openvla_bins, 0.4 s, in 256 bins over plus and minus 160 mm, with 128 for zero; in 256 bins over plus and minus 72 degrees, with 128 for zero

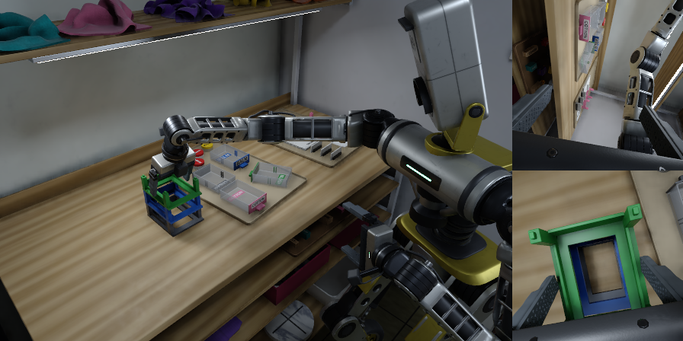R -248 38 1094, -25 66 71, 71 -37 60, 102. L 218 138 899, -41 -33 85, -6 -92 -39, 110. Base. Camera 738, 1 -85 -53

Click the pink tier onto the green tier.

131 90 106 127 128 128 237 128 128 128 128 128 128 255 128 128 128
